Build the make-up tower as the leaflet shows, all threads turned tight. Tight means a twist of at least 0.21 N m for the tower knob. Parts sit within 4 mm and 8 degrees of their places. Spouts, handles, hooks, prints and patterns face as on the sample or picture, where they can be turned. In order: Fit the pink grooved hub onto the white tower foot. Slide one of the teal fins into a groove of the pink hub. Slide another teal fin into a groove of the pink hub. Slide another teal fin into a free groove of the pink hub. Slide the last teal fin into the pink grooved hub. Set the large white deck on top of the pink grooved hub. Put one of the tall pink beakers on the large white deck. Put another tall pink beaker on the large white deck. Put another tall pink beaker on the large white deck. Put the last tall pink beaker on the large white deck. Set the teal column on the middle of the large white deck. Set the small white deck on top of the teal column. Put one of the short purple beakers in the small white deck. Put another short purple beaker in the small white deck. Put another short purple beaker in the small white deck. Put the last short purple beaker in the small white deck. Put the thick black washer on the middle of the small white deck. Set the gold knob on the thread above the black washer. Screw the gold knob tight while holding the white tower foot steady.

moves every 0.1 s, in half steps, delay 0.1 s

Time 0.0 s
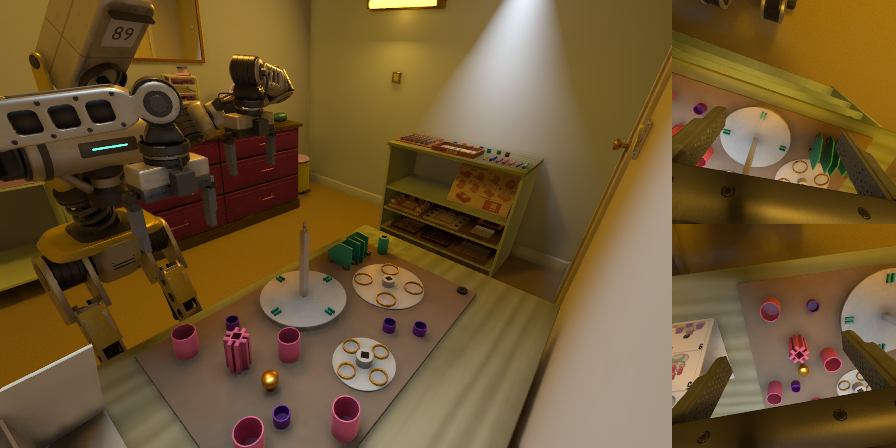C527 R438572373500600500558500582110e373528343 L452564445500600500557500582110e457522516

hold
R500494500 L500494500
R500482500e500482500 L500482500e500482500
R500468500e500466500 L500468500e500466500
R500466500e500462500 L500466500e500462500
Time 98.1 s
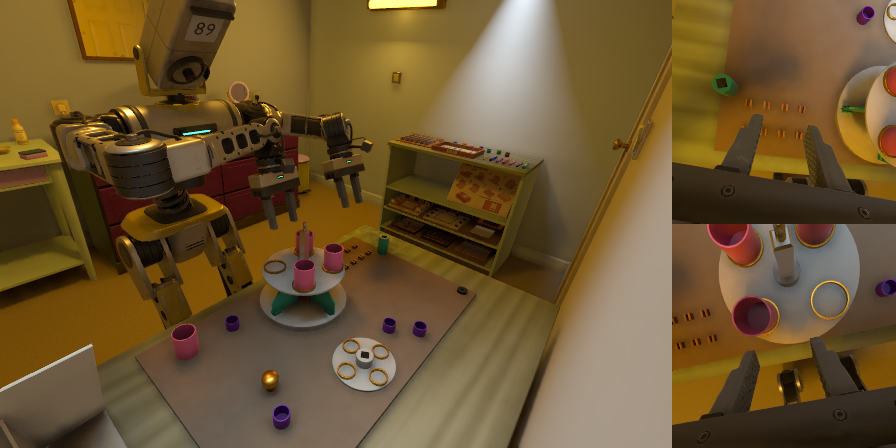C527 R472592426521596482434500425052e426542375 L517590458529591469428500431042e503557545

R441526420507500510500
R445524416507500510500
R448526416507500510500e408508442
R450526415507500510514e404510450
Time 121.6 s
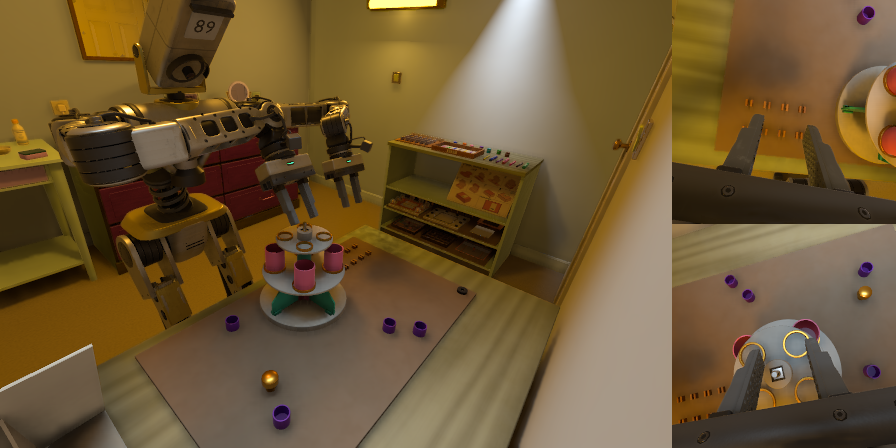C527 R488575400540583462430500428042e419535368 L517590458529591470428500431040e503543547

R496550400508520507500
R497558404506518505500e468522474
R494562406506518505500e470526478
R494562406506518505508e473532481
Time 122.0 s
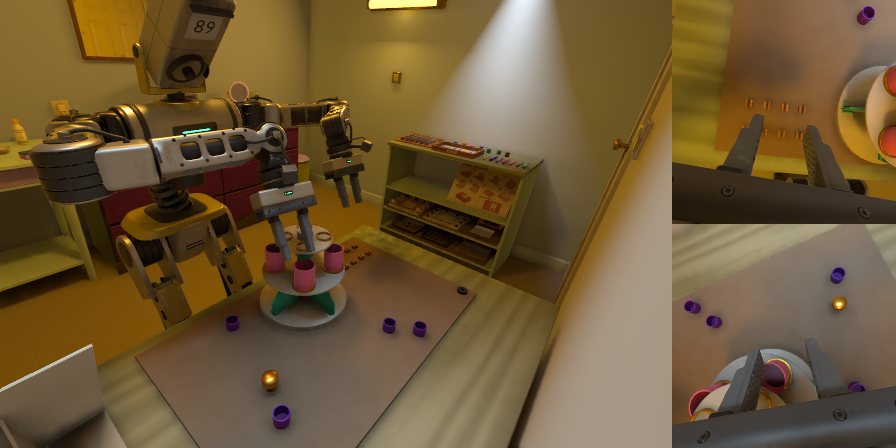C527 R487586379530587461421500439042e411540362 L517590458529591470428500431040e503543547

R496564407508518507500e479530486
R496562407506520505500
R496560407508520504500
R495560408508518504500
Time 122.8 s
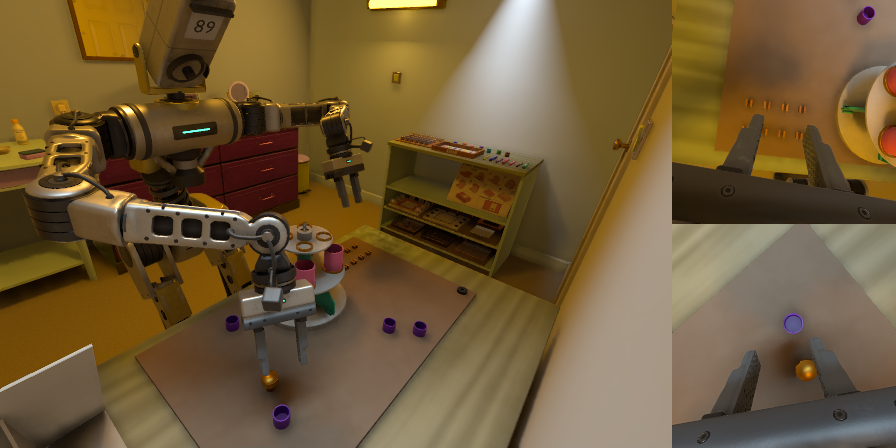C527 R485613339513593466407500464050e406553359 L517590458529591470428500431040e503543547

R500542464503506500500
R501530484502504499500
R501514494500502500500
hold
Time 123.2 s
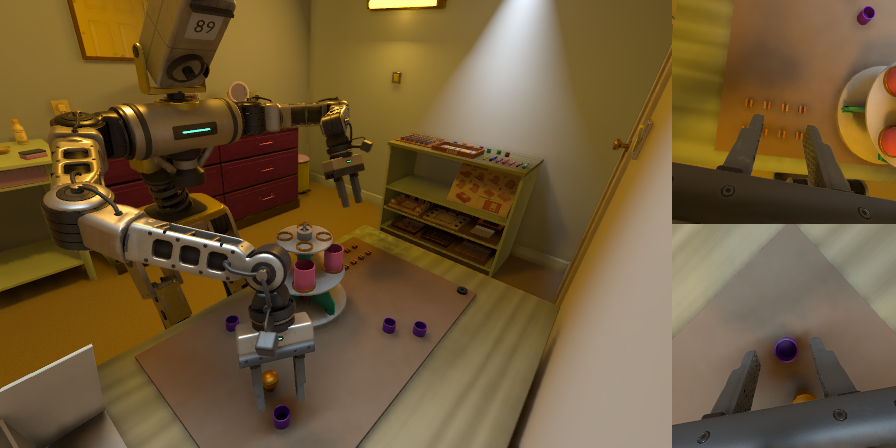C527 R485622332511594468405500468050e409558361 L517590458529591470428500431040e503543547

hold
hold
R500510500
R500522500
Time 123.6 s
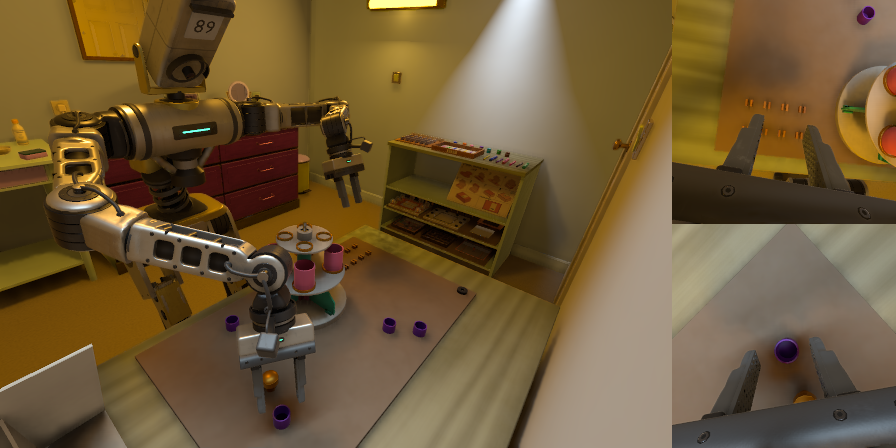C527 R485622332511594468405500468050e409558361 L517590458529591470428500431040e503543547

R500534500
R500534500
R500528500
R500520500
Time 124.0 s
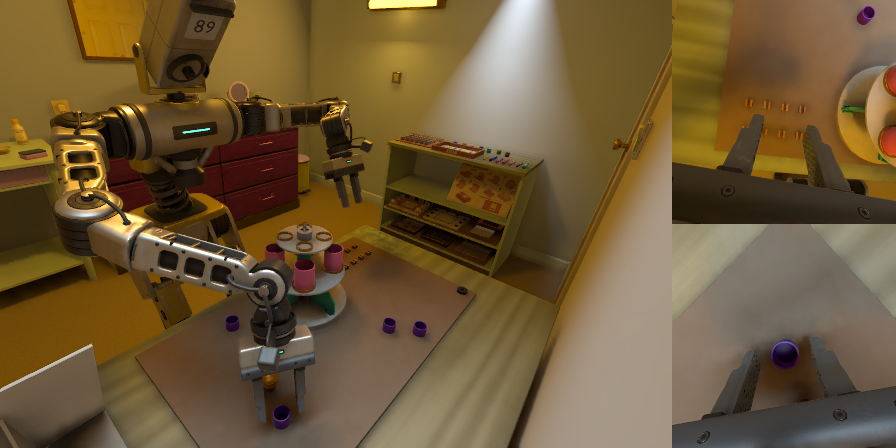C527 R485629332511594468405500468050e410561363 L517590458529591470428500431040e503543547

hold
hold
R500500500
R500500500500500500474
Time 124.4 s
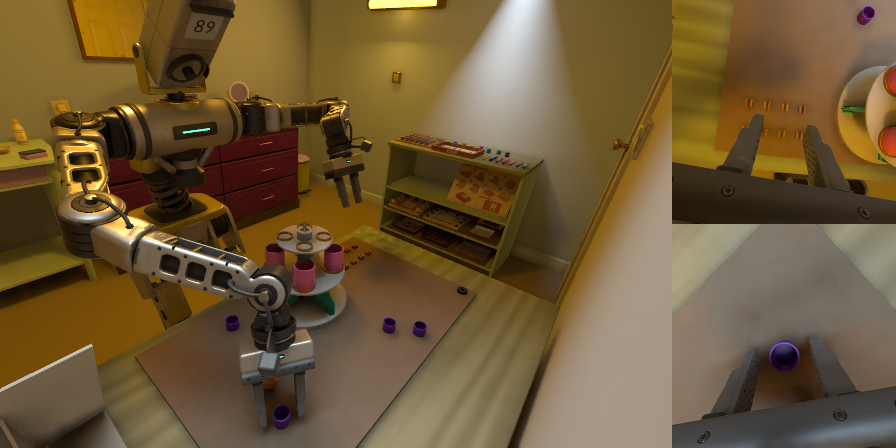C527 R485630332511594468405500468050e410562363 L517590458529591470428500431040e503543547

hold
hold
hold
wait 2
R501486504
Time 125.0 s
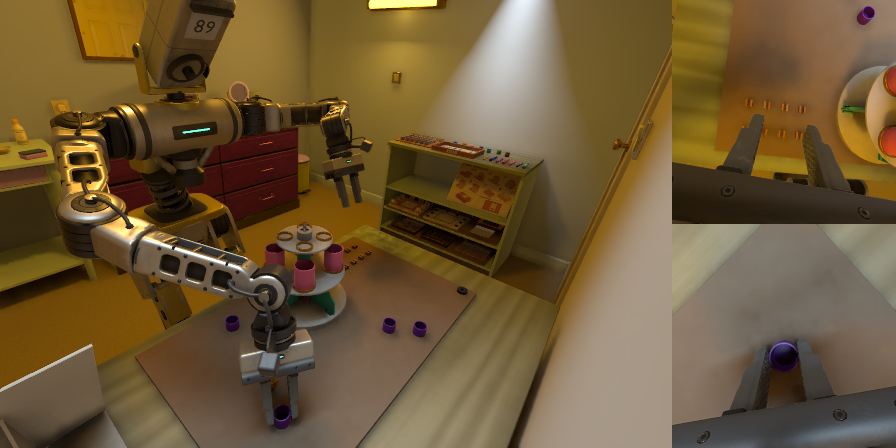C527 R485630332511594468405500468028e410562363 L517590458529591470428500431040e503543547

R501468512
R502450526e493470488
R502440542
R502436559
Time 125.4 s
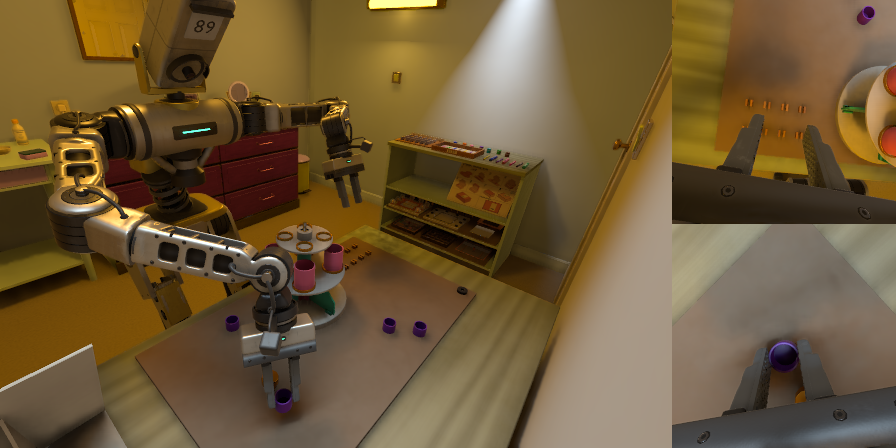C527 R486622336511594467405500468028e409559362 L517590458529591470428500431040e503543547

R504432570
R503432576
R505434579
R504436580
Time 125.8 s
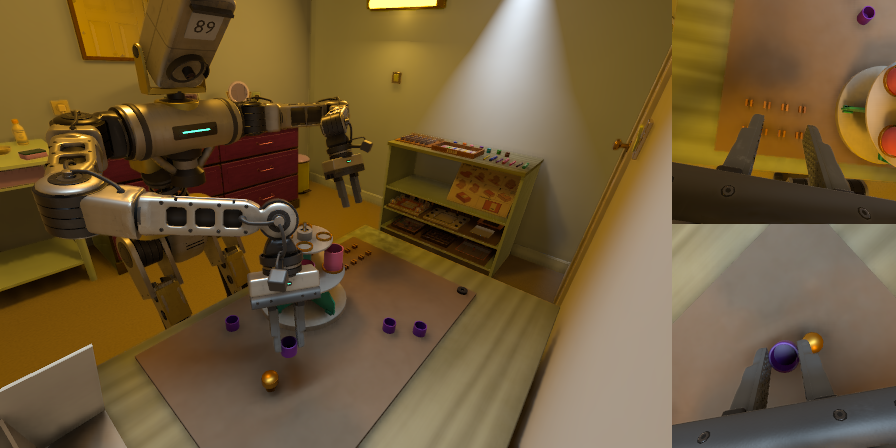C527 R486608352511594467405500468028e408552360 L517590458529591470428500431040e503543547

R504436580
R505434579
R504434578e527464519
R503436579e526462520
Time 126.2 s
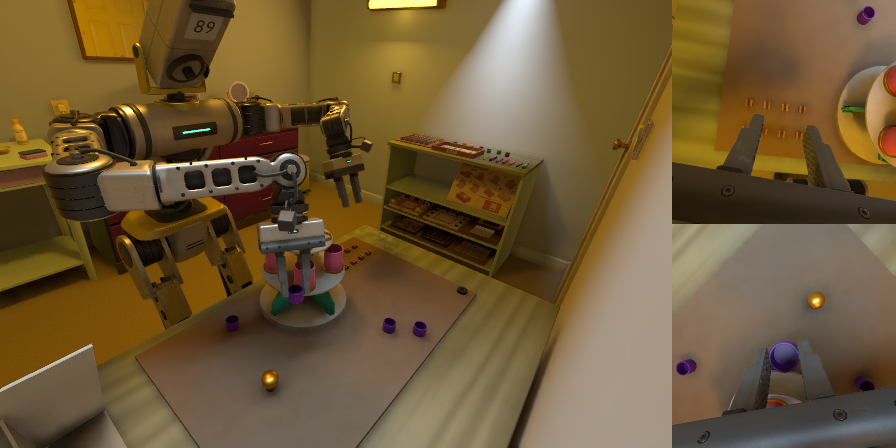C527 R487593369511594467405500468028e412546362 L517590458529591470428500431040e503543547

R503438579
R505442582
R507448581e531460534
R505474572e527462532
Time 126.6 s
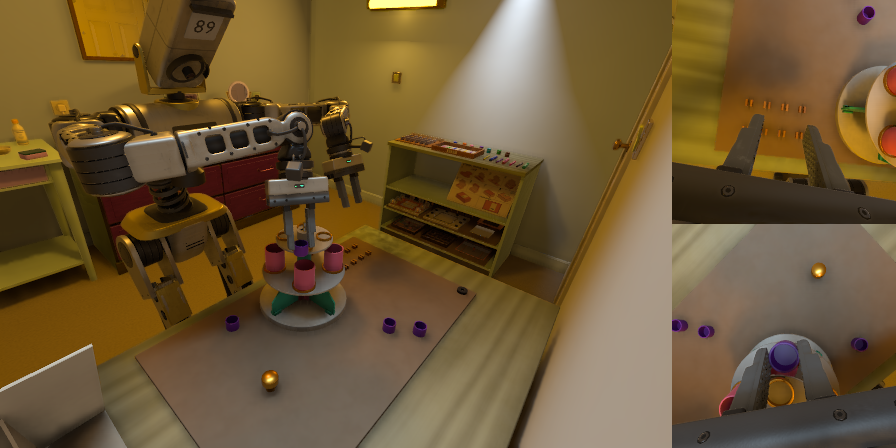C527 R488580387511594468405500468028e419539368 L517590458529591470428500431040e503543547

R503500556e522482526
R501518534
R500524513
R500516503
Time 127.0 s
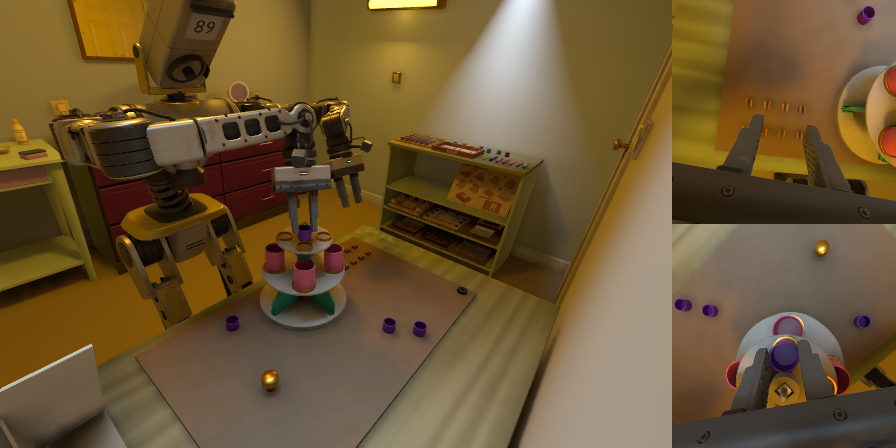C527 R489580397511594467405500468028e424534373 L517590458529591470428500431040e503543547

hold
hold
R502508499
R502516499
R500518500
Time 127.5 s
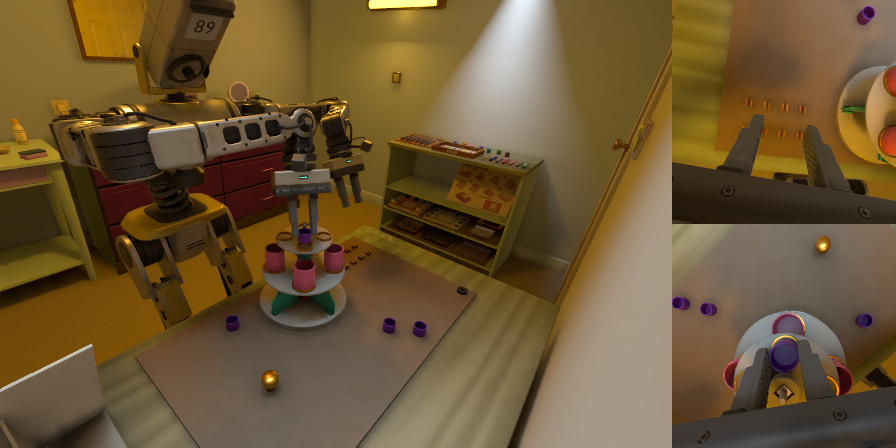C527 R489582397511594468405500468028e424536373 L517590458529591470428500431040e503543547

R500514500
R500510500
R500510500
hold
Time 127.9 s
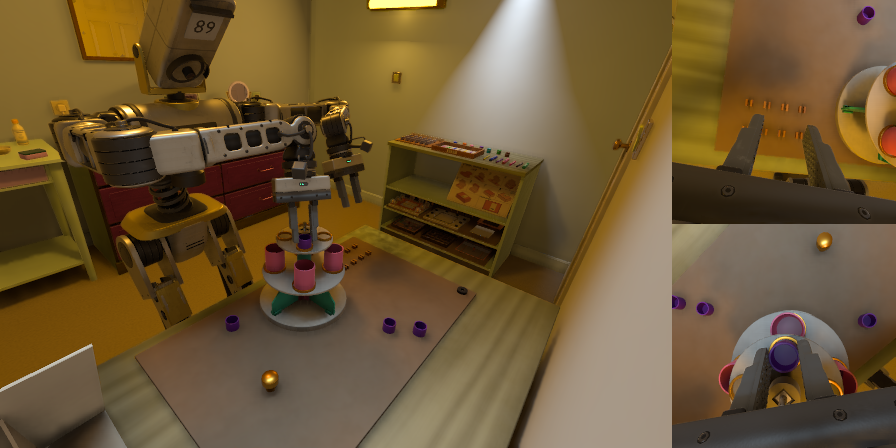C527 R489586397511594468405500468028e424538373 L517590458529591470428500431040e503543547

hold
R500502500500500500510
R500502500500500500509
hold
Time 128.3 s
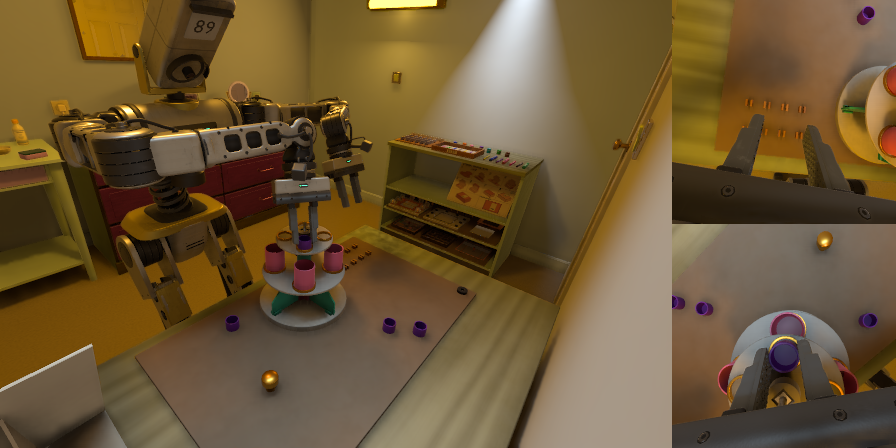C527 R489586397511594468405500468036e424538373 L517590458529591470428500431040e503543547

hold
R500496500
R500484497
R501468494
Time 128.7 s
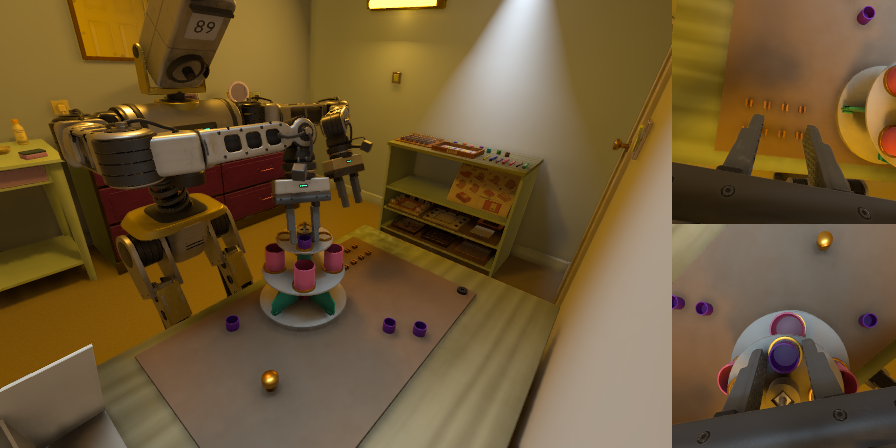C527 R489586397511594468405500468037e424538373 L517590458529591470428500431040e503543547

R497460477504500502500
R493464458510500503500
R484500439514500505500
R472536434516500505500
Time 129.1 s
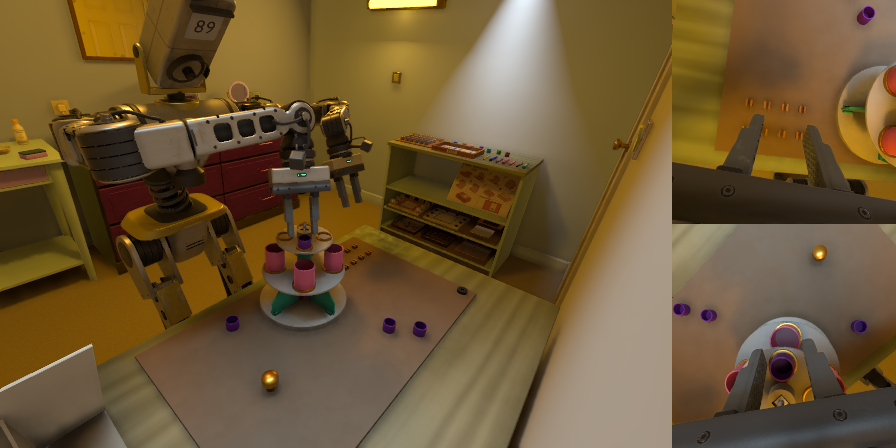C527 R488579391510595472405500468037e421535371 L517590458529591470428500431040e503543547

R451558449518500507500
R430560471518500507500e434530450
R417558491516500505500e429532454
R414556500514500505514e429532461
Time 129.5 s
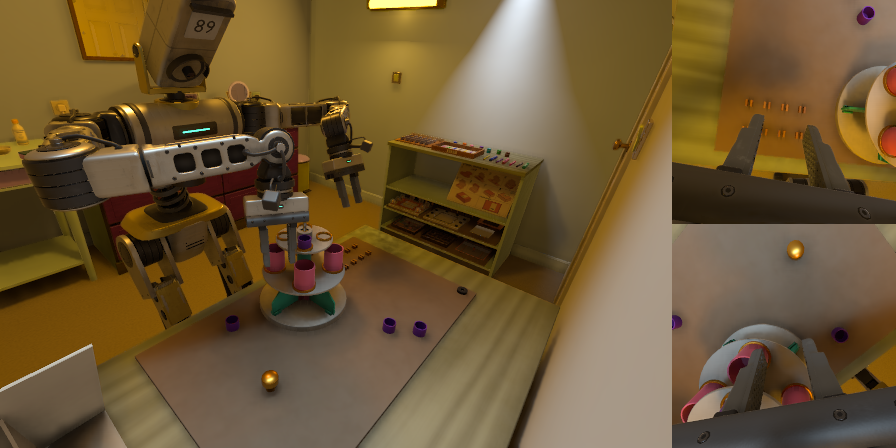C527 R476590381505599485405500468037e409542360 L517590458529591470428500431040e503543547

R416560506515500506500
R422564510515500506500
R433574508511500504500
R446580506508500504500
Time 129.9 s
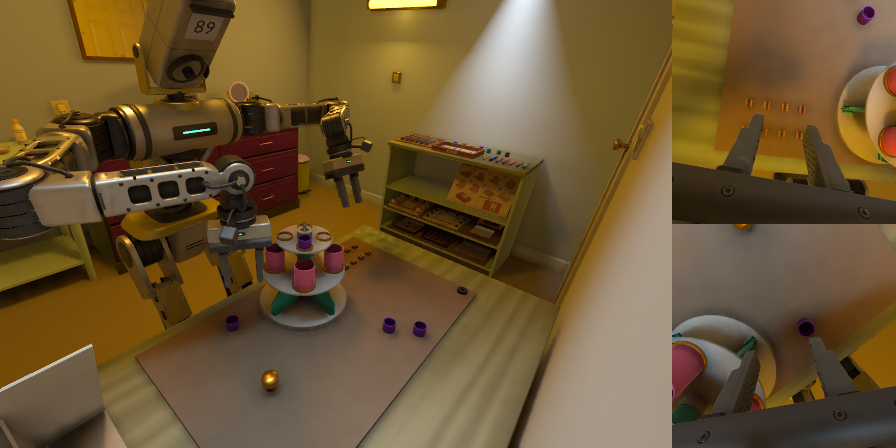C527 R458604383502600495405500468051e394549353 L517590458529591470428500431040e503543547

R465576504508500504500
R481566502
R491548502503500500500
R497530500
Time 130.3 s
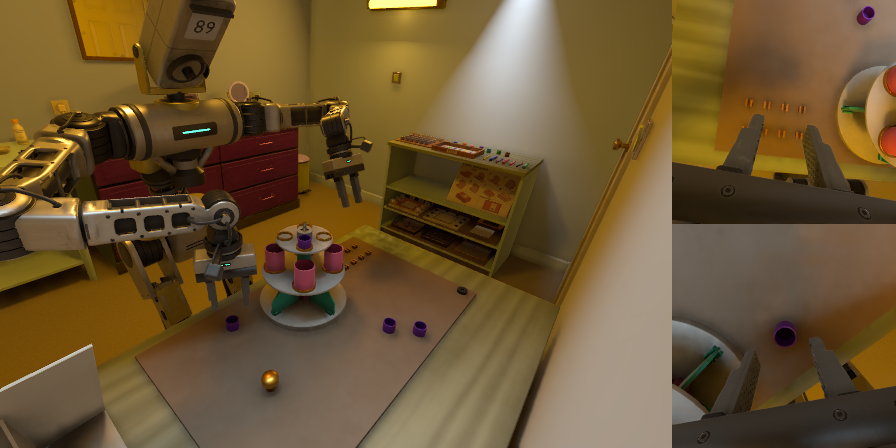C527 R451620384500600500405500468051e387557352 L517590458529591470428500431040e503543547

R500514500
R500504500
hold
hold
R500510500
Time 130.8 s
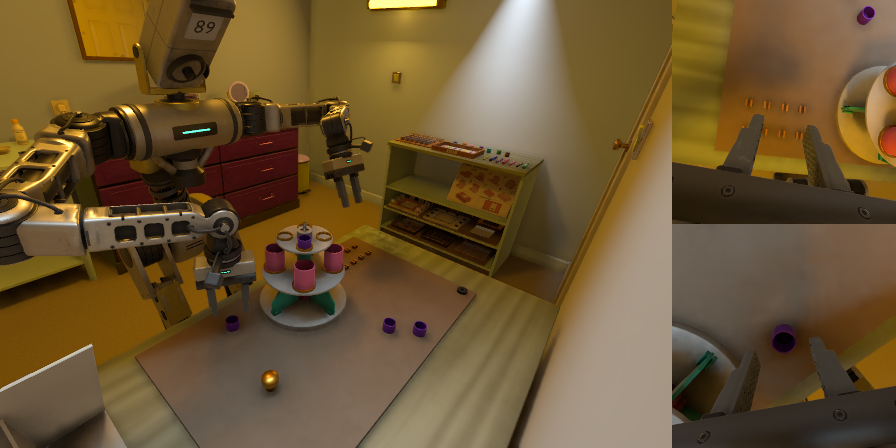C527 R451622384500600500405500468051e386559352 L517590458529591470428500431040e503543547

R502522499
R502532499
R500536500
R500530500
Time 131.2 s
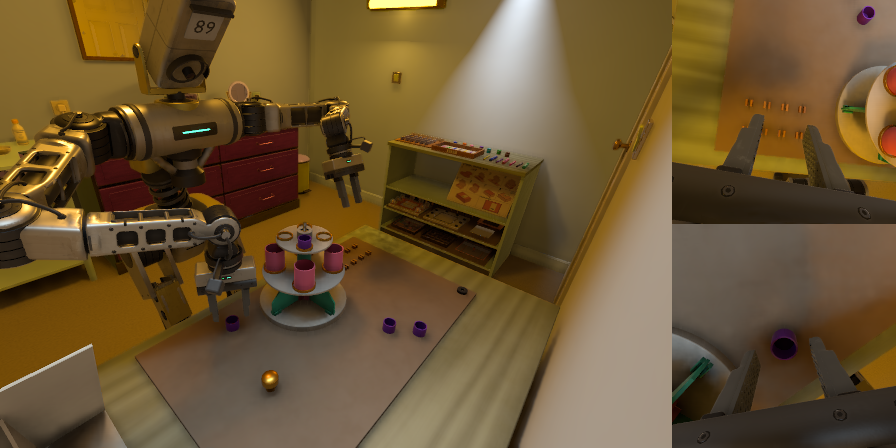C527 R451627383500600500405500468051e387561353 L517590458529591470428500431040e503543547

R500520500
hold
R500502500
R500500500500500500474
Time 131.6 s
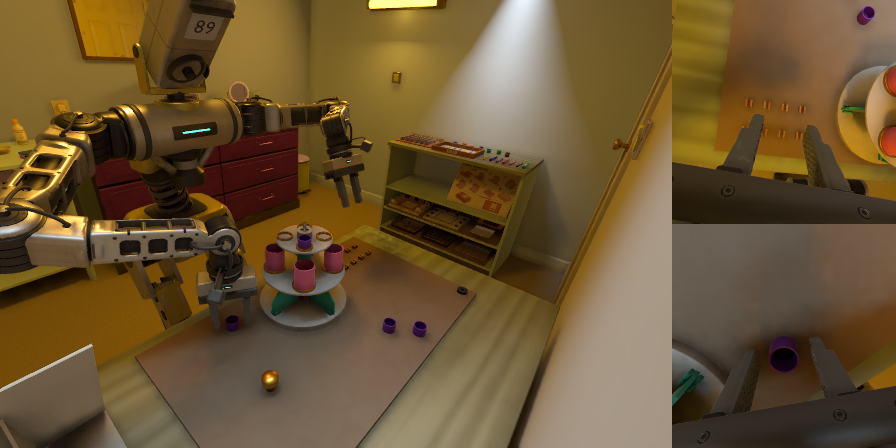C527 R451631383500600500405500468051e387563353 L517590458529591470428500431040e503543547

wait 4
R500500500500500500496
hold
hold
R500484500
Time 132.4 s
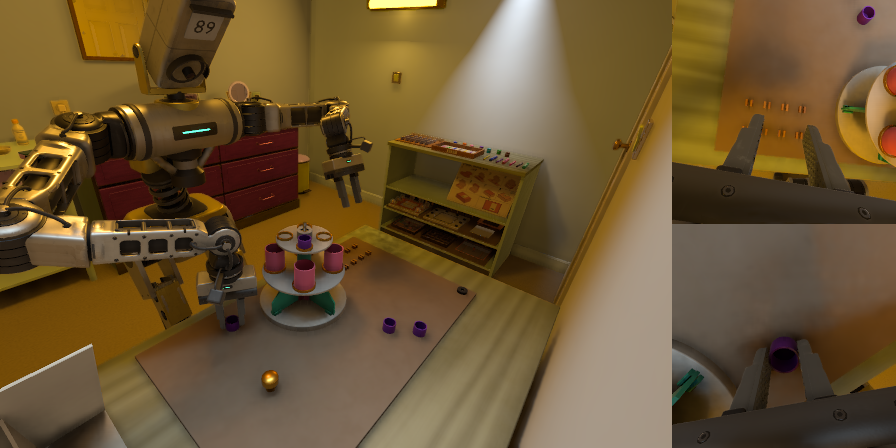C527 R451631383500600500405500468028e387563353 L517590458529591470428500431040e503543547

R500464500500498500500e502478496
R500442500500496500500e500466493
R500426500500494500500
R503410500500492500500
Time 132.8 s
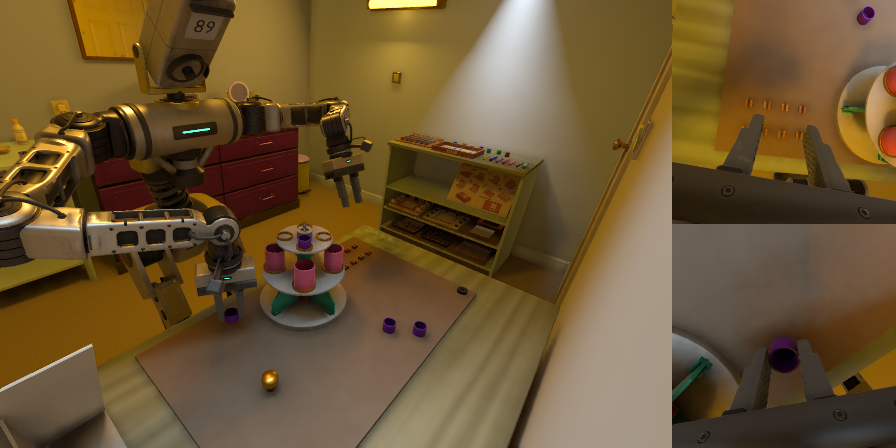C527 R451624383501600500406500466028e387559352 L517590458529591470428500431040e503543547

R506400501500490500500
R513396507501484502500
R524400514501480502500
R540408522500474500500
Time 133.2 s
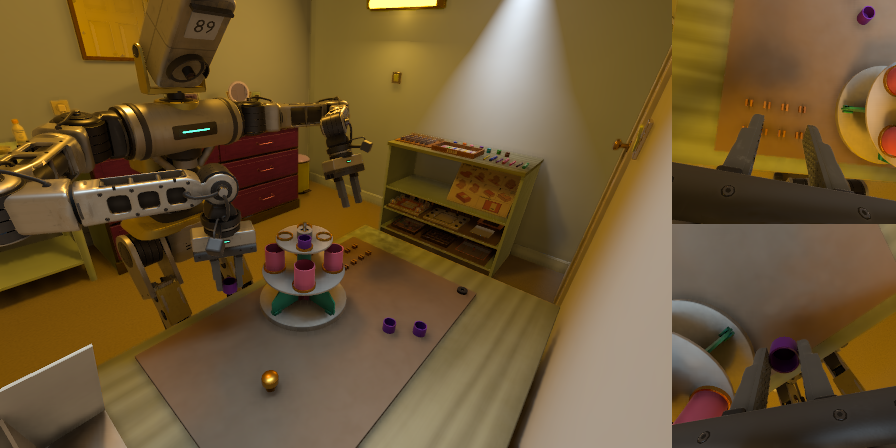C527 R453603384501600500409501458028e388550351 L517590458529591470428500431040e503543547

R553418530500466500500
R566432537500460500500e574460531
R576444540500458500500
R581450543500456500500
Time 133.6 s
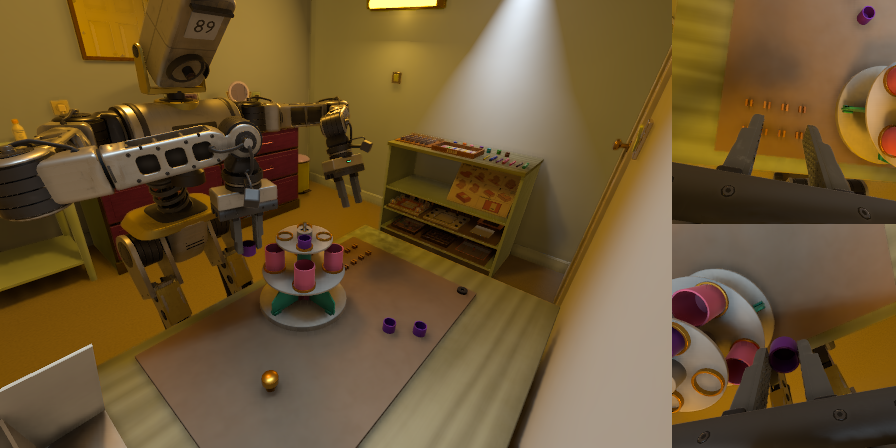C527 R464585390500600501422500438028e401542356 L517590458529591470428500431040e503543547

R583454545499456498500
R584456547499456498500
R584462547499454498500
R581482543500452497500
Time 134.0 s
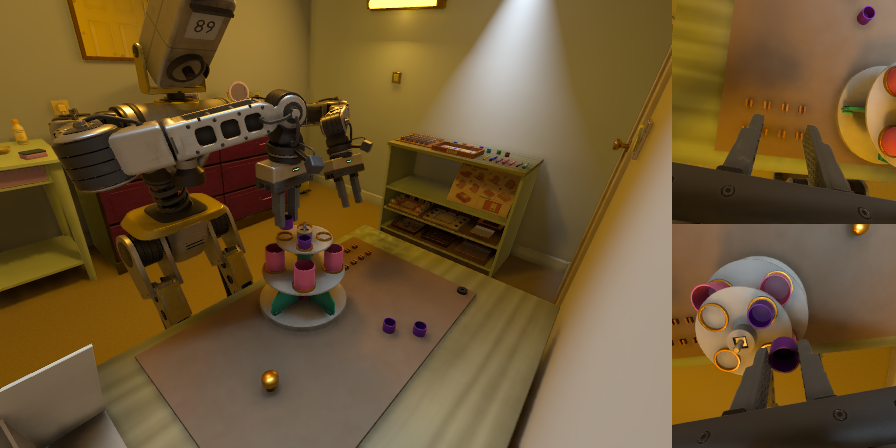C527 R481575400499600500447500415028e419536368 L517590458529591470428500431040e503543547

R575508538500456497500
R554536527500468500500
R529552515500480500500e517520522
R514548505500488497500e504520502
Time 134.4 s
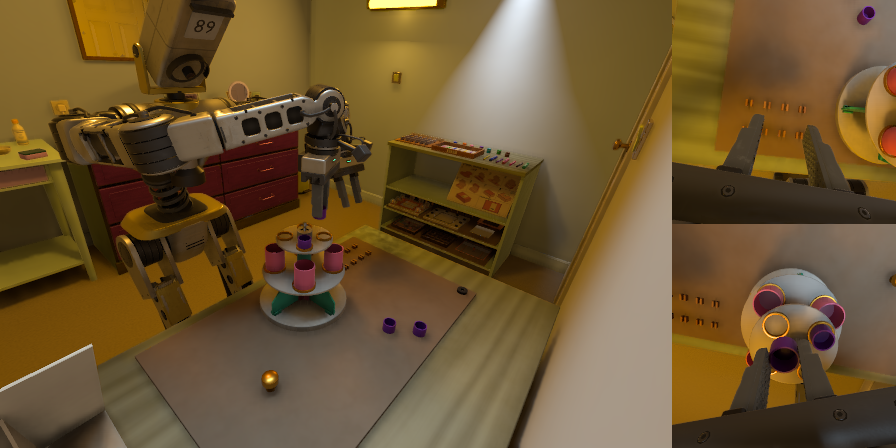C527 R497575408499600500475500403028e431535382 L517590458529591470428500431040e503543547

R506532501e500514497
R500518500
hold
hold
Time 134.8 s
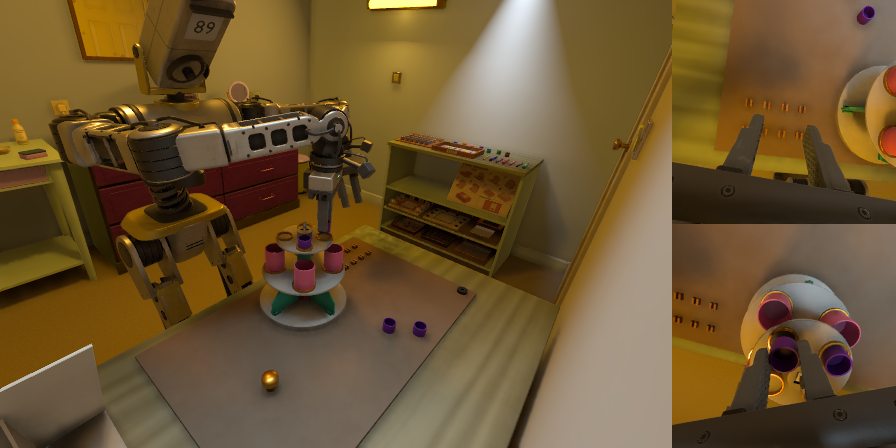C527 R498583409500600500481501402028e432538383 L517590458529591470428500431040e503543547

hold
R503508500498500501500
R503514500
R501516502
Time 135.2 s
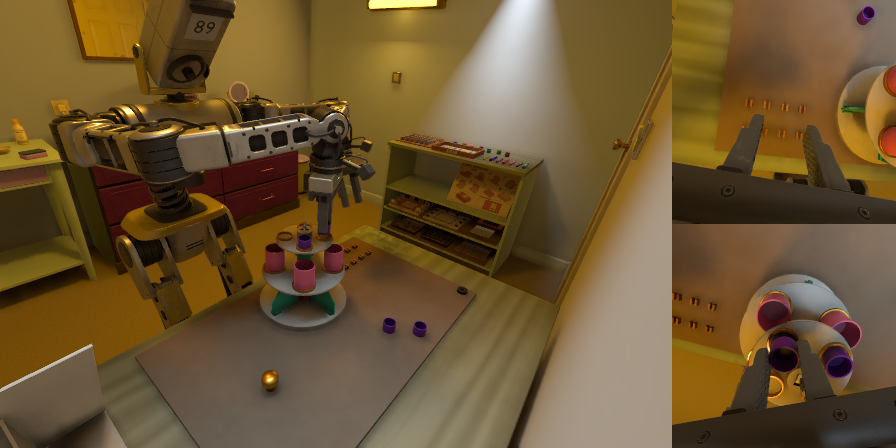C527 R498584409500600500480500402028e432539383 L517590458529591470428500431040e503543547

R500512500
R500510500
R500508500
R500506500
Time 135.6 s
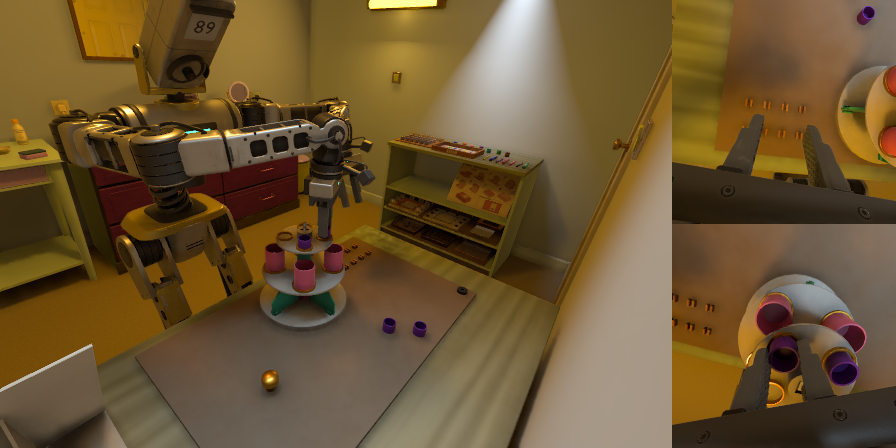C527 R499586409500600500480500402028e432540383 L517590458529591470428500431040e503543547

hold
hold
R500500500500500500510 L507504487499500498500
R500498500500500500509 L515510471498502497500
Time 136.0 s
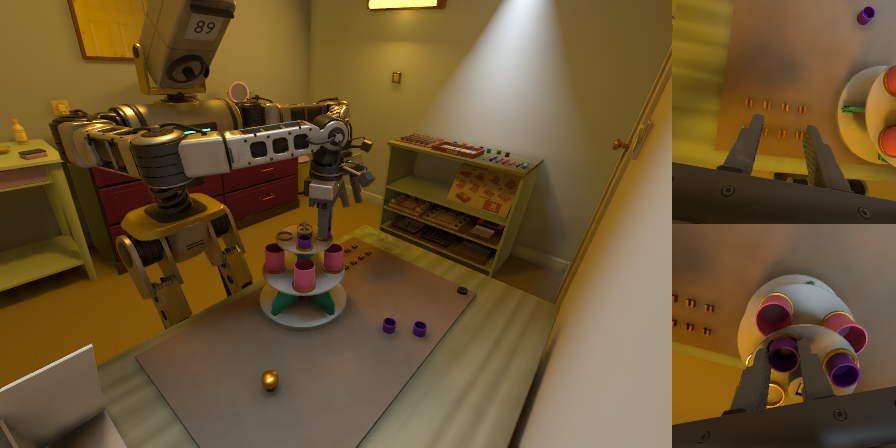C527 R499587409500600500480500402028e432540383 L517590458529591469428500431040e503543547

R499484498 L525516453494504495500
R498466497 L531520438492504493500e520502454
R490448490499504496500 L537524424491504492500e524506443
R476440478498506494500 L543528414490506490500e524510433
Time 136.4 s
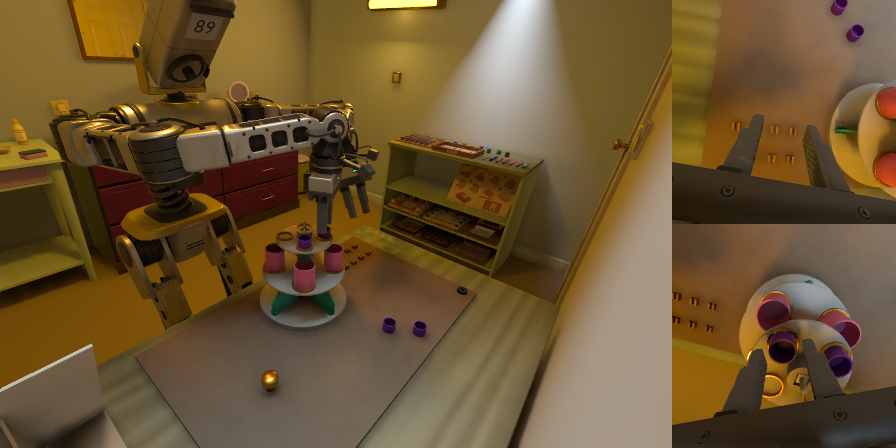C527 R498582409500600500480500402037e432539383 L523594447532588465426500433040e506544540

R455448461498510491500 L544530410490506490500
R439466446497514487500 L546530412488506491500
R426492436496516485500e415502416 L544530410488506491500
R424510435496516485500e407506422 L544528410489506489510
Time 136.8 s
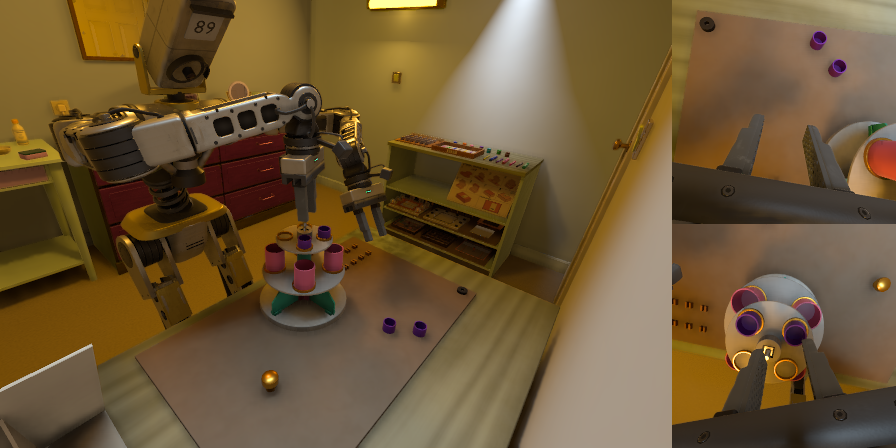C527 R487572399509600497472500404037e422535372 L533601428536583457423500436040e511547525

R424522435495516486500e405516432 L544528410487506490500
R424524435495516486500 L546530412488506491500
R424524435493516485500 L546528412488506491500
R424524435493516485500 L544528410487506490500
